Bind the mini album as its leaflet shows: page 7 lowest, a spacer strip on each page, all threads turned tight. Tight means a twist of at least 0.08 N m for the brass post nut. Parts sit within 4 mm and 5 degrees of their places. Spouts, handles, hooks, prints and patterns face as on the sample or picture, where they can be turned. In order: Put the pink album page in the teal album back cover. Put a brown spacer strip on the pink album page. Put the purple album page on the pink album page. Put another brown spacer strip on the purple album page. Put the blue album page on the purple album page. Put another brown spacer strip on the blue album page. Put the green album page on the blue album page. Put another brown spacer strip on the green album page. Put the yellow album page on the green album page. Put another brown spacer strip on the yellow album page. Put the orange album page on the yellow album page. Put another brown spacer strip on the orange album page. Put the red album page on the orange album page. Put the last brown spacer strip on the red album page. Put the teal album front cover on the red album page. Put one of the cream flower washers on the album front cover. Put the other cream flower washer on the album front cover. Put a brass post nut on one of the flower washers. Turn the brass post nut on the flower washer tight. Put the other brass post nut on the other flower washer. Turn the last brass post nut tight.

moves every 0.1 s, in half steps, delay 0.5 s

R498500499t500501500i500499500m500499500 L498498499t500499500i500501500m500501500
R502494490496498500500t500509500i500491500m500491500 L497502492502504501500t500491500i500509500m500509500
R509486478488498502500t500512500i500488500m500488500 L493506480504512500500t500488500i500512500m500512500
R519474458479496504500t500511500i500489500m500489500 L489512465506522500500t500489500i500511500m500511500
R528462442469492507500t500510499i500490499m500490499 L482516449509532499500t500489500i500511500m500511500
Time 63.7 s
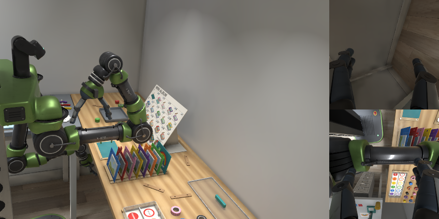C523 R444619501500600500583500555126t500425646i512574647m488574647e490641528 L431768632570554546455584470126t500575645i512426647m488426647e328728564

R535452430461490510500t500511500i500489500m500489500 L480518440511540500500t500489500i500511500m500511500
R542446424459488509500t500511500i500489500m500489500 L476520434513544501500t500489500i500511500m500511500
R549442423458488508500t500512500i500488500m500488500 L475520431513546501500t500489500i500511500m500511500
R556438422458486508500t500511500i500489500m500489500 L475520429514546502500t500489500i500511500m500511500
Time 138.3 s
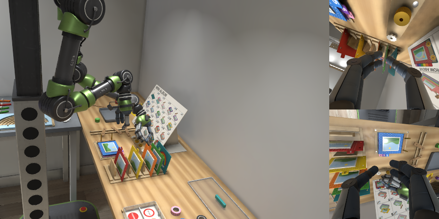C523 R469650557490596525449474582025t500478646i512520647m488520647e412606492 L499683579517558420588527539007t500513646i512488646m488489647e396610615

hold
hold
hold
hold
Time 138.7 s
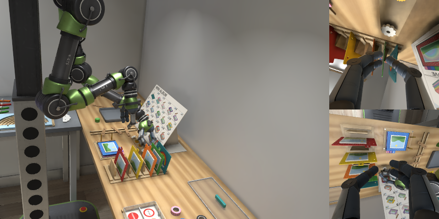C523 R476643548490597524447475581025t500478646i512520647m488520647e408605495 L504686571519558421590522538007t500513646i512488646m488489647e401609614

L496498500
hold
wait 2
L504502484
L510508472
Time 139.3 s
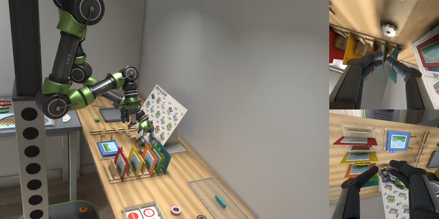C523 R476643548491597524447475581025t500478646i512520647m488521647e408605495 L504686571519558421590522538007t500513646i512488646m488489647e401609614

L513510462
L514510467
L511508468
L509508473
L506504481
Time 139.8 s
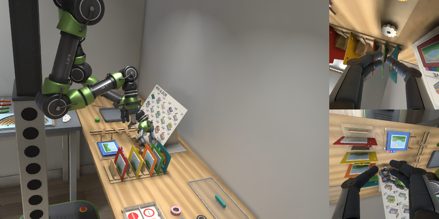C523 R476643548491597524447475581025t500478646i512520647m488520647e408605495 L503686571519558421590523538007t500513646i512488646m488489647e401609614

hold
hold
Lt500495499i500504500m500504500
L498498499t500494500m500505500
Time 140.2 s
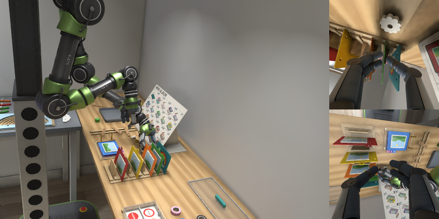C523 R476643548491597524447475581025t500478646i512520647m488520647e408605495 L506688565519558421590523538007t500513646i512488646m488489647e406608612

Li500504500m500505500
Lt500498500i500505500m500505500
Lt500498499i500502500m500502499
Lt500493497i500504498m500505498
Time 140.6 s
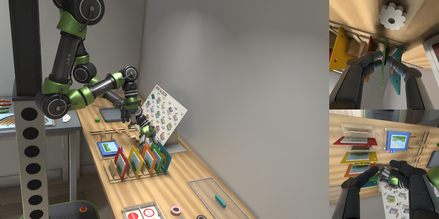C523 R476643548491597524447475581025t500478646i512520647m488521647e408605495 L507689562519558421590523538007t500512646i512488646m488489647e408607612

Lt500489495i500506497m500508496
Lt500488494i500507496
Li500508497m500510496
hold
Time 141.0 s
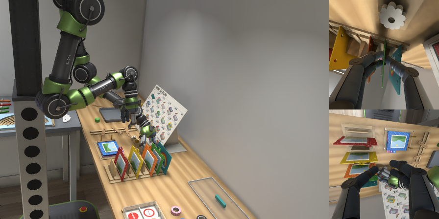C523 R476643548491597524447475581025t500478646i512520647m488520647e408605495 L507689562519558421590523538000t500509646i512492647m488492648e408607612

Li500508497
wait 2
L496484514
L492468529
L486456548
L479452561
L473448582
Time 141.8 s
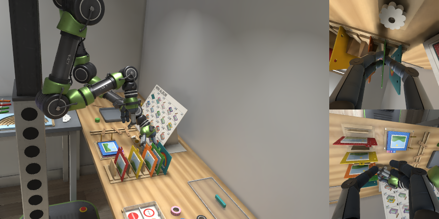C523 R476643548491597524447475581025t500478646i512520647m488520647e408605495 L507689562519558421590522538000t500507645i512492647m488493647e408607612

L464444602
L459442615
L454442617497500501500
L446450603494500508500
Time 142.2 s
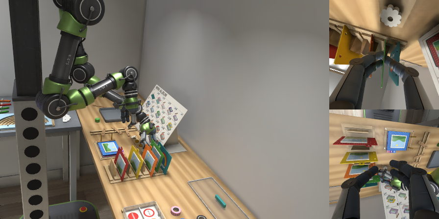C523 R476643548491597524447475581025t500478646i512520647m488521647e408605495 L506685566519558421590522538000t500507645i512492646m488493647e404608613

L442462582492500520500
L439480548487500531500
L438496520483500541500
L436506502482500544500
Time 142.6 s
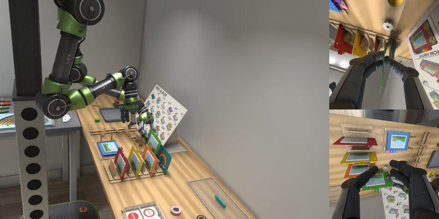C523 R476643548491597524447475581025t500478646i512520647m488520647e408605495 L500675585519558421590522538000t500507645i512492647m488493647e391610616

L437510495481498546500
L435510495481498546500
L433510494481498546500
L431510493481500546500
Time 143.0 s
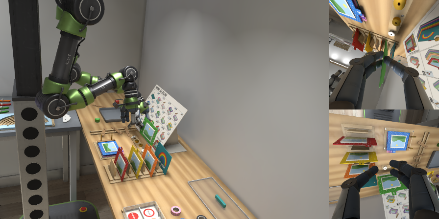C523 R476643548491597524447475581025t500478646i512520647m488520647e408605495 L490669598513555418586535537000t500507645i512492647m488493647e387610616

L430510491481500546500
L427512489483498547500
L425512488483498545500t500490496i500509496m500510495
L424512486483498545500
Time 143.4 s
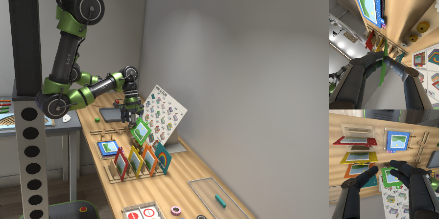C523 R476643548491597524447475581025t500478646i512520647m488521647e408605495 L481670597501549413575558533000t500507645i512492647m488493647e387610616

L427514483481498546500
L432514482481498546500
L439514481481498546500
L447516482482500544500
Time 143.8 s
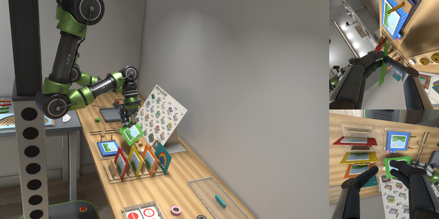C523 R476643548491597524447475581025t500478646i512520647m488521647e408605495 L469672596491538408556579526000t500507645i512492647m488493647e387610616

L452516480482500544500
L456518480482500544500
L462520482483500541500
L473532487487500531500
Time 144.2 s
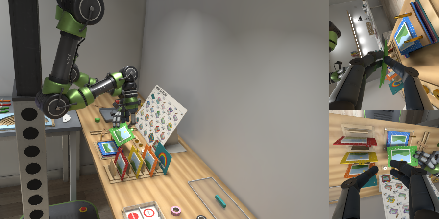C523 R476643548491597524447475581025t500478646i512520647m488521647e408605495 L456674593484524404531593518000t500507645i512492647m488494647e386610615

L482538492492500518500
L491532496
hold
hold
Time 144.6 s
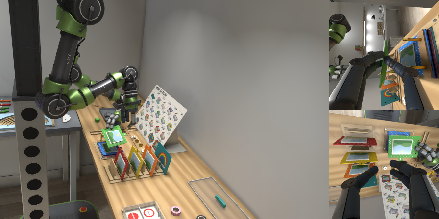C523 R476643548491597524447475581025t500478646i512520647m488521647e408605495 L448676590480508402505600507000t500507645i512492647m488494647e389610617

hold
hold
L497504507499500497500
L497508518496502494500
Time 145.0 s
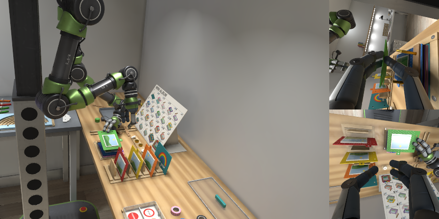C523 R476643548491597524447475581025t500478646i512520647m488520647e408605495 L444682588480499402491600501000t500507645i512492647m488494647e395610619

L496510524494502493500
L497510523494502493500
L496514514502502496500
L497516507506500500500
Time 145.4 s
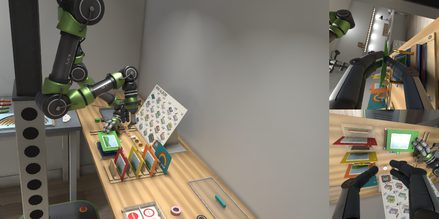C523 R476643548491597524447475581025t500478646i512520647m488520647e408605495 L444683588480499402491600501000t500507645i512492647m488494647e396610619

L497520501512500503500
L496522498514500502500
L499522497519502497500
L498520499524502495500
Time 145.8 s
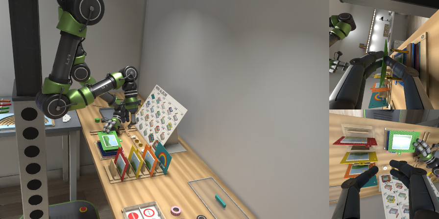C523 R476643548491597524447475581025t500478646i512520647m488521647e408605495 L444684591479497402494600499000t500507645i512492647m488494647e399609621

L498514499528502490500
L498508499531502489500
L497504497531502489500
L497500497531502489500t500493497i500507497m500507497
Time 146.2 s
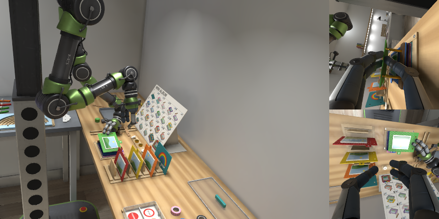C523 R476643548491597524447475581025t500478646i512520647m488520647e408605495 L444687592479502402494600504000t500507645i512492647m488494647e400609621

L497500497526502489500t500497499i500502499m500502499
L499500497521500491500t500501500i500499500m500499500
L498502499512500496500t500502499i500497500m500498500
L498502499507500499500t500503499i500497500m500497500
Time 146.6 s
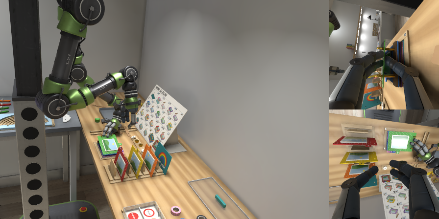C523 R476643548491597524447475581025t500478646i512520647m488521647e408605495 L444691593478518404498598519000t500507645i512492646m488493647e393610618

Lt500503500i500497500m500497500
Lt500504501i500497500
L500500500t500505501
Li500499500
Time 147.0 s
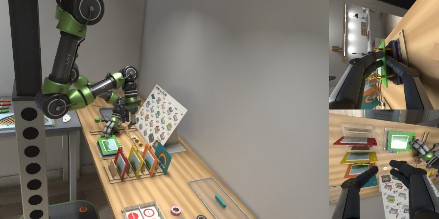C523 R476643548491597524447475581025t500478646i512520647m488520647e408605495 L443691592478534409504594534000t500508646i512492647m488492647e385610615

L500500506500500500500t500506502i500501500
L498500516503500499500t500506502
L496500524505500498500t500507502
L496498531507500499500
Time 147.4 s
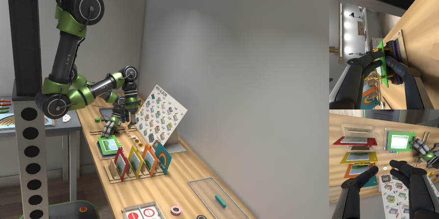C523 R476643548491597524447475581025t500478646i512520647m488520647e408605495 L443692592479538410505593538003t500508644i512488647m488489647e383610615

L497488529512500498500
L496470526517500496500t500503501
L493460521523506492500t500505500i500494500m500493500
L492464520525514487500
L492474520525522482500t500503499
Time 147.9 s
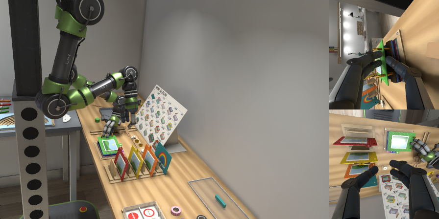C523 R476643548491597524447475581025t500478646i512520647m488521647e408605495 L443691594479539410505592539006t500511645i512488647m488489647e383610615

L492486520524528478500i500497500
L492492520523532475500
L490496520523534475500
L492496520523532475500
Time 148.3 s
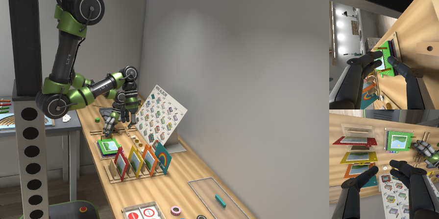C523 R476643548491597524447475581025t500478646i512520647m488521647e408605495 L443688599479547414508588547012t500516646i512488647m488488647e379610613

L490498520523532475500
L490498520523532475500
L490498520523534475500
L490496520523532475500
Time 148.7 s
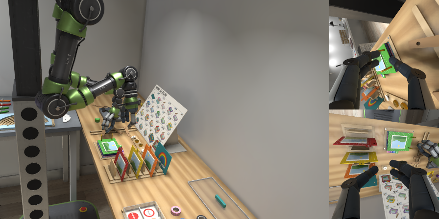C523 R476643548491597524447475581025t500478646i512520647m488521647e408605495 L442685603474562426526578557020t500519645i512482647m488482647e373609612

L490496520523532475500
L490498520523532475500
L490498520523532475500
L490498520523532475500
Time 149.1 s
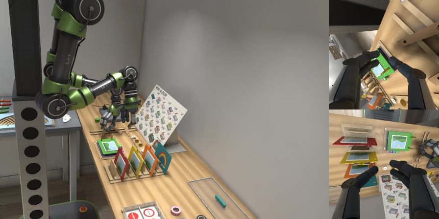C523 R476643548491597524447475581025t500478646i512520647m488520647e408605495 L440685607471575441547565560020t500519645i512482647m488482647e367608611

L490498520523532475500
L488498519523532475500
L488498519523532475500
L487498521523534475500
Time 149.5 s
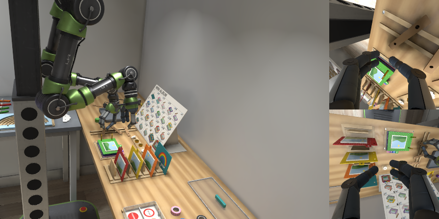C523 R476643548491597524447475581025t500478646i512520647m488520647e408605495 L439685611474587458567548556020t500519645i512482647m488482647e359606611

L489498521523534475500
L490502520523532475500
L489506517523530477500
L489518515518524482500
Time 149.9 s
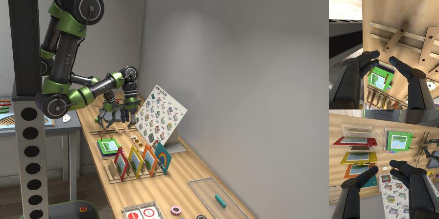C523 R476643548491597524447475581025t500478646i512520647m488520647e408605495 L437685615480595475583530547020t500519645i512482647m488482647e351604611

L494532510512516488500
L498534506506508492500
L499524502502504496500
hold
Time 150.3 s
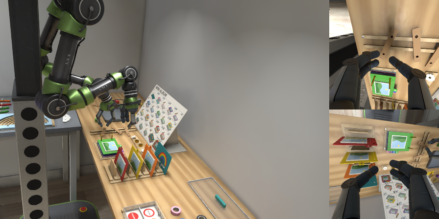C523 R476643548491597524447475581025t500478646i512520647m488520647e408605495 L436685619491599491594511532021t500519645i512482647m488482647e343600612

hold
hold
hold
hold
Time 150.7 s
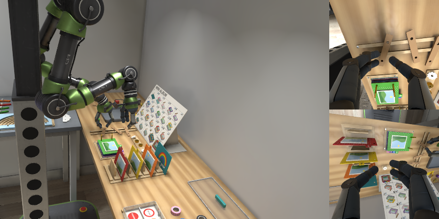C523 R476643548491597524447475581025t500478646i512520647m488521647e408605495 L435689621499600500598501522021t500519645i512482647m488482647e339598613

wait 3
L502514501
L502528501
L502534501
L500530500
hold
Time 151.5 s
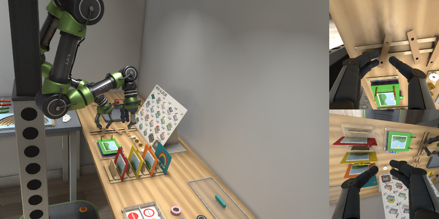C523 R476643548491597524447475581025t500478646i512520647m488520647e408605495 L435690621500600500598500521021t500519645i512482647m488482647e339598612

L498508499
L500502500
Lt500496500i500504500m500505500
Li500505500m500506500
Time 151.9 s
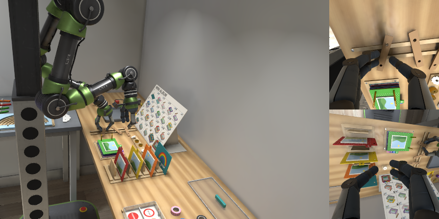C523 R476643548491597524447475581025t500478646i512520647m488520647e408605495 L435694621500600500598500521021t500519645i512482647m488482647e341599612

Lt500496500
Lt500496500i500505500m500506500
Lt500496500i500505500m500506500
Lt500501500i500505500m500501499
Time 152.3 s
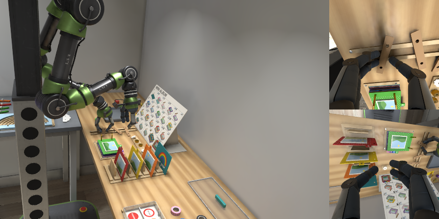C523 R476643548491597524447475581025t500478646i512520647m488520647e408605495 L435696621500600500598500521020t500519645i512482647m488482647e342600612

Lt500501500i500505500m500500499
Lt500497499i500502499m500504498
Lt500493498i500503498m500506498
hold
